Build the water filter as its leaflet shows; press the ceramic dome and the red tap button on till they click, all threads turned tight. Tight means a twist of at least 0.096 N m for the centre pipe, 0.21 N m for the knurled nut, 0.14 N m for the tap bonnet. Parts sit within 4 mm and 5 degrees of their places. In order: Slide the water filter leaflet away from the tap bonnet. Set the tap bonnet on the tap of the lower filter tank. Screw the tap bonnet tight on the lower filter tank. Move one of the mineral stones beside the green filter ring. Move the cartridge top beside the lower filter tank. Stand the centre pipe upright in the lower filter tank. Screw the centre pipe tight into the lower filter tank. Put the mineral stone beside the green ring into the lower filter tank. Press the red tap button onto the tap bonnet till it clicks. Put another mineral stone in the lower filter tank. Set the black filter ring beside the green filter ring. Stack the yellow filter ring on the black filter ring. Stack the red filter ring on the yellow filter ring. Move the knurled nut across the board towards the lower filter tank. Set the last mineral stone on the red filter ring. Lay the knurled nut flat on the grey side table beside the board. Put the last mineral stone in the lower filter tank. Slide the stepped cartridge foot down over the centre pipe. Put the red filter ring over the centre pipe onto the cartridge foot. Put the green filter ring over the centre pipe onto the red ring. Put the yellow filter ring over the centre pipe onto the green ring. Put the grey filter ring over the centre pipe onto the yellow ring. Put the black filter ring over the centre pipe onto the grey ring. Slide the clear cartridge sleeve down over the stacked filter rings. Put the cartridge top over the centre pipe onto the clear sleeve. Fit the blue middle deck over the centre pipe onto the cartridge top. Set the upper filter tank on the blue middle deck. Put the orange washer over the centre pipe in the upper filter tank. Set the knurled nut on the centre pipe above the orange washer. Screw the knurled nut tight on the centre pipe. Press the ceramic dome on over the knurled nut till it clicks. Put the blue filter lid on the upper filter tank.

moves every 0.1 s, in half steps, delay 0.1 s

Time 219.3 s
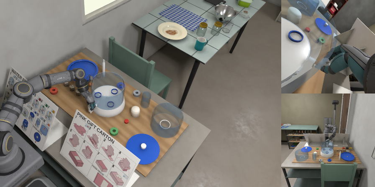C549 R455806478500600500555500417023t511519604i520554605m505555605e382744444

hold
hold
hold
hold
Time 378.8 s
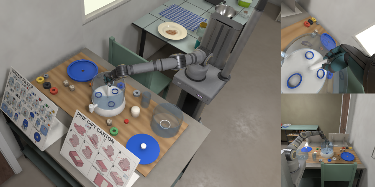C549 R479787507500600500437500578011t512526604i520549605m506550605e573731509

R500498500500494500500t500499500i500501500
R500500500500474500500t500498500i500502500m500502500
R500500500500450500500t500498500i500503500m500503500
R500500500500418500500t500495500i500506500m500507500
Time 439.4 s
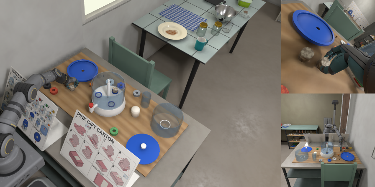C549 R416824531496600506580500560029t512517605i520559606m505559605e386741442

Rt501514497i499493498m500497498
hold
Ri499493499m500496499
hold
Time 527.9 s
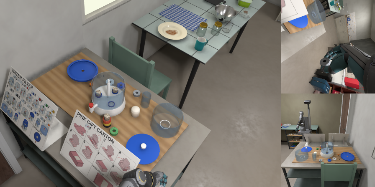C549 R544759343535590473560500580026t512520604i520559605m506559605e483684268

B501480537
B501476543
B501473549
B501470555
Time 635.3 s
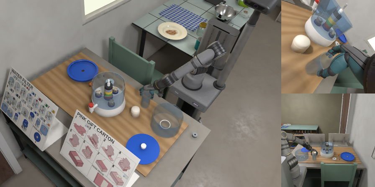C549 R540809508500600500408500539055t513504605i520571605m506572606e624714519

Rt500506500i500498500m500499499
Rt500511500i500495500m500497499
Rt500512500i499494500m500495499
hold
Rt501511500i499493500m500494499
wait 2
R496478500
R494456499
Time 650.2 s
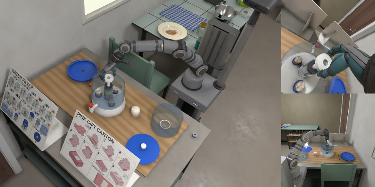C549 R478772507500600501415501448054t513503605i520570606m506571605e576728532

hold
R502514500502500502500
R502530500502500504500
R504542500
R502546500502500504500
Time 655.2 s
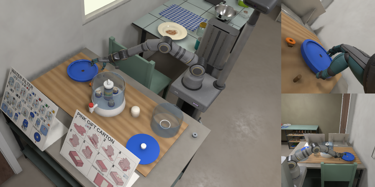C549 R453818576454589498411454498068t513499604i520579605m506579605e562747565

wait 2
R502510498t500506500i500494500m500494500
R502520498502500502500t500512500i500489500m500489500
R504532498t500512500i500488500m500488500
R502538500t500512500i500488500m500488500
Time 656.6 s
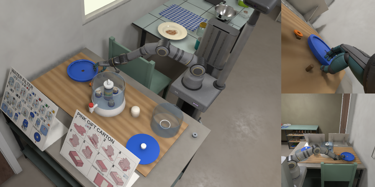C549 R454827576454589499411454497023t513521604i520557605m506557605e560752563

Rt499499501i500500501m500499501
Rt499501501i500498501m500496501
Rt499502501i500497501
Rt500504500i500495500m500495500
Rt500505500i500494500m500499500
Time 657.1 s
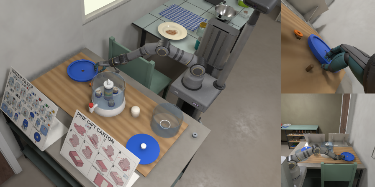C549 R454827576453589499412453497015t513526605i520553606m506552606e560752563

R500500498t500502499i500498499m500498499
Rt501506498i499497499m499497498
hold
Rt500507498m500496499
Rt500506499
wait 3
R500502500
R500504500
hold
hold
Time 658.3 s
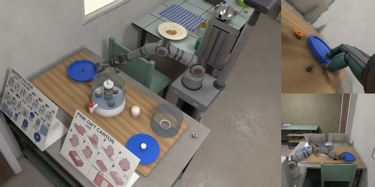C549 R454828576453588499412453497011t513528605i520552606m506551606e560752563

hold
Rt501511497i499493498m499494497
Rt502518493i499490496m499490495
Rt502522491i498488495m499488494
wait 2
R500490498500500502500
R500478498501500506500
R500460498499500510500
R500446498499500512500
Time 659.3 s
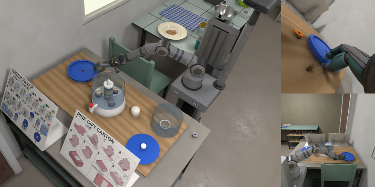C549 R454827576453588499412453497009t513529604i520551605m506551606e560752562

R502446498499500512500e510470501
R500452500499500512500
R500468500
Rm499486493
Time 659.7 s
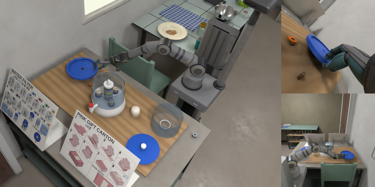C549 R454819576448585499415448497009t512530604i520551605m506551606e562747562

hold
hold
hold
R504488496500498502500
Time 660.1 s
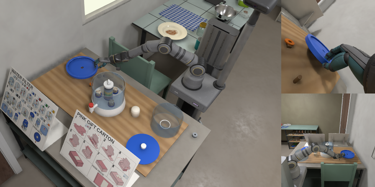C549 R454818576447585499415447497009t512530604i520551605m507551606e562746562

R507476491500496502500
R512458486500494502500t504520492
R518444480500492502500
R523426475500490502500
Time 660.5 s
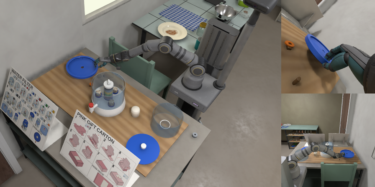C549 R454815575447585498416447496009t512530604i520551605m507551606e563744562

R527414471498488502500
R532400466498486500500e549432506
R534392462498484500500
R535386460500482500500
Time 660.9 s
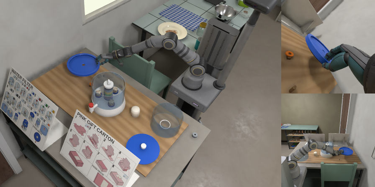C549 R458803570446584495416446491009t512530604i520551605m507551606e568735561

R537384459500482502500
R537382459500482502500t505520492m498485492
R539386457500482500500
R546396448500478500500
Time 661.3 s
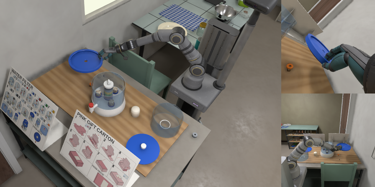C549 R464785564447584490417446484009t512530604i520551605m507551606e578725561

R557412437500474500500
R566428426498470500500
R573440419498466500500
R576454414498464500500
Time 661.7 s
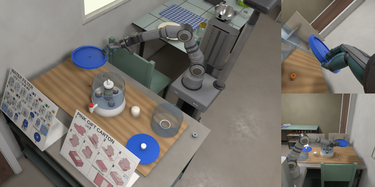C549 R472771555449584484420446473009t515529604i520552605m507550606e587717558

R580464410500462500500t500520492
R582478408500462500500
R582488408500460502500
R576498412498462502500
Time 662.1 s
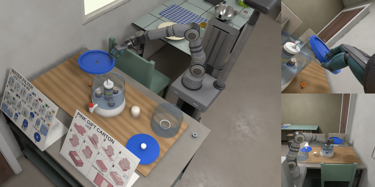C549 R484764541453585474426447459009t515529604i520552605m507550606e596712555

R569508421498466500500
R550526442498476500500
R530542464498484500500
R514546482
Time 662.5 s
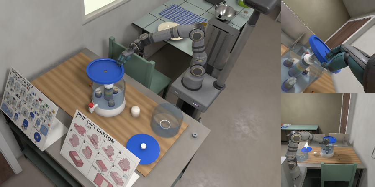C549 R495765528459585466435447446009t515529604i520552605m507550606e601710553

R505540493
R502526498
hold
hold
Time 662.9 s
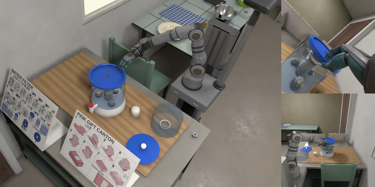C549 R497772526460584464437446444009t515529604i520552605m507550606e599711553

hold
Rt499520492i499488496
hold
R500500498
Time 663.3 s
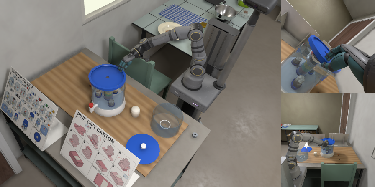C549 R497773526460584464437446444009t514529604i520552605m507550606e599711553

R504506496502500500500
R507512493504500502500t502520492i498490497m497485492
R511518489506500501500
R511522489506500501500
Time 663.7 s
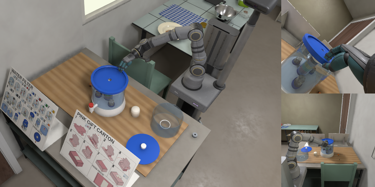C549 R497774526460585465437447443009t511529604i521550605m508551606e599711553

R509522491506500501500t505520492i497492497m495483490
R505524493
hold
R502510498t506521491
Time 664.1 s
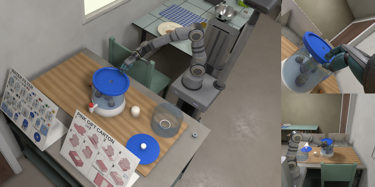C549 R499777525460586468437449442008t511529604i521549605m509550605e599711553

hold
hold
hold
hold
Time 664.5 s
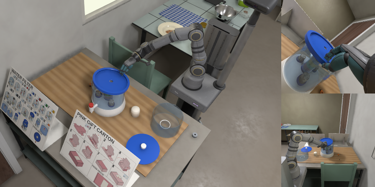C549 R499778524460586468437449441008t512529604i520549605m509550605e599711553

hold
R498500500
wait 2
R481500510510500481500
R466498518516500466500
R464498520518502466500
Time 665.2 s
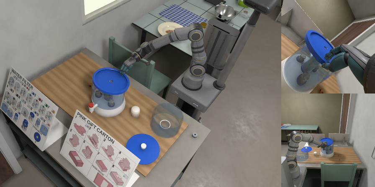C549 R499778524461587469437450441008t512528604i520549605m509550605e599711553

Rt506523491i499494498m496486493
hold
R496500502
hold
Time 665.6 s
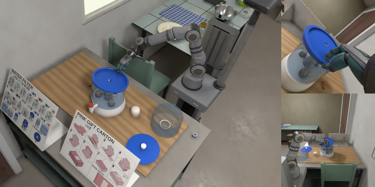C549 R495778527474593475430464438008t512528604i520548605m509549604e595713553

hold
R488500503514500482500t507523490i499496498
R477500507528500468500
R477500507528500468500
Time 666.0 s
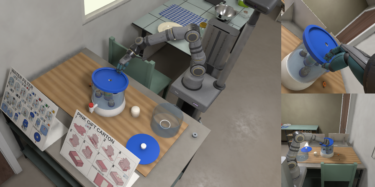C549 R495778528478595478429468437008t513528605i520548605m509549604e594713553

R483500506522502479500
hold
hold
hold
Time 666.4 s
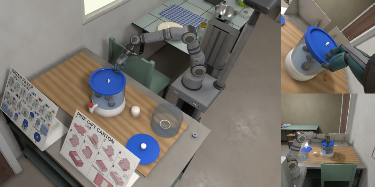C549 R492778529489599489426484434008t514529604i520549605m509550605e590715551

hold
R504504498498502502500
R509508495
R509512495
R505512495500500502500
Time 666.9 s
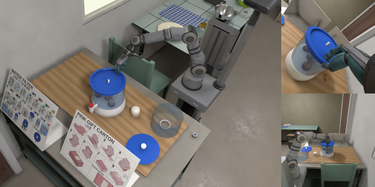C549 R493779529488599489426483435008t514529604i520549605m509549605e591715551

R502512498
R500512498500500500500
R500512500
hold
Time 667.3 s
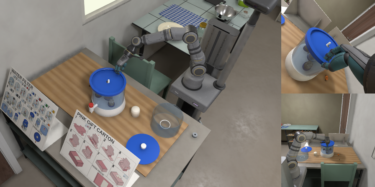C549 R494780528486598488427482434008t514529604i520548605m509549604e591714551

hold
hold
R498496500
R498484498
R496482498
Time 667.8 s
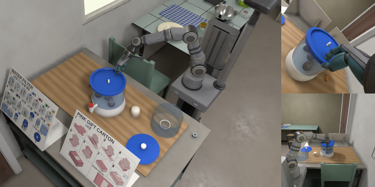C549 R494780528486598488427482434008t514529604i520548604m509549604e591714551

R498484498500500500500
hold
hold
hold
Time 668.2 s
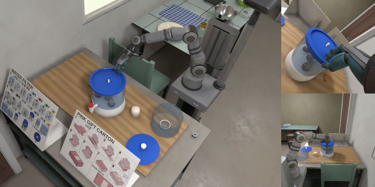C549 R493778528487598489427483434007t514529604i520549605m509549604e591714551

R498500500
R500500500
R504500498496502500500
R508500497494502503500
R508498497
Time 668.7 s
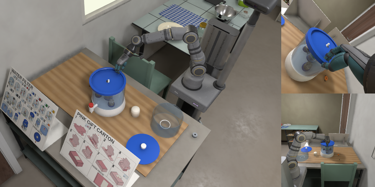C549 R494778528487598488427482435007t514529604i520549605m509549604e592714551

R506498497496500502500
hold
hold
hold
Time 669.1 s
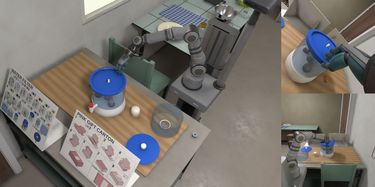C549 R495778528486598486427480435008t515529604i520549605m509549604e593713551

hold
hold
R502500498494500501500
R505500495490500501500
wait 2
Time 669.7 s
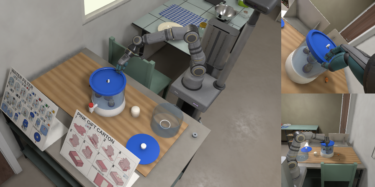C549 R495778527485598484427478435008t515529604i520549605m509549604e593713551

hold
hold
hold
R504498498496500502500t503522490i499493498m496487494
R507498495492500503500
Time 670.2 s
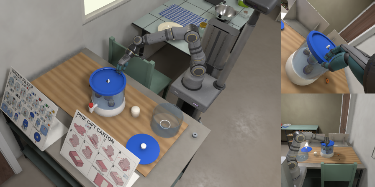C549 R495778527485597482427477436008t515529604i520550605m509549605e593713551

R507500495
hold
hold
hold
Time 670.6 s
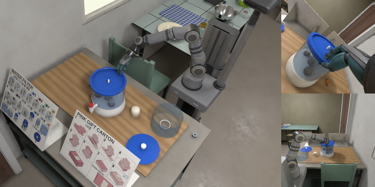C549 R496778526484596479428474436007t515530604i521550605m507550605e594713552

R500498500
hold
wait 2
R504500498494502501500
R505502495490502501500t502521491m497488494
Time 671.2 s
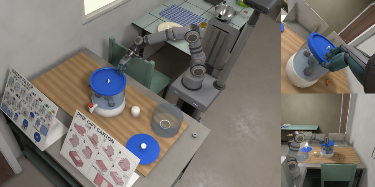C549 R497778526484596479428474436007t515530604i521550605m507550605e594713552

R505506495
R504508496494500501500
R502512498m500489495
R500512498
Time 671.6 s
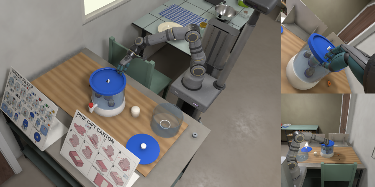C549 R497779526483595475427471438007t513530604i521551606m504550605e595713552

R500514498
R500514498
hold
hold
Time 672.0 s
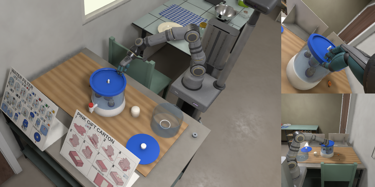C549 R497781526482595474428470438008t514530604i521550606m505550605e594713552

hold
hold
hold
Rt502518493m499490496
Rt501514495i499494498m499492497
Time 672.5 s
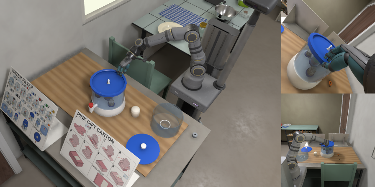C549 R497782525483595474427470438008t514530604i521551606m505550605e594713552

Rt501511496i499495498m499494498
Rt501509497i499496498m500495498
Rt501508498i499496499m500496499
Rt501507498i499497499
Rt501507498m500497499
Rt501506498
Rt501504499i499498499m500498499
Rt500502500i500499500m500499500
R502500498500502500500t500499500i500501500m500501500
Rt500499500i500501500m500501500
R500498498t500498500i500502500m500502500
R498480498500500500500t500497500i500503500m500502500
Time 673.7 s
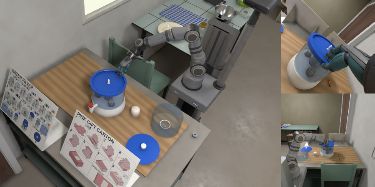C549 R498782525483595474427470439012t513527604i520552606m505552605e594713552

R502462498500496500500t500495500i500505500m500506500
R525454487500484502500m500505500
R553460474502468502500i500502500m500503500
R586484458502452502500
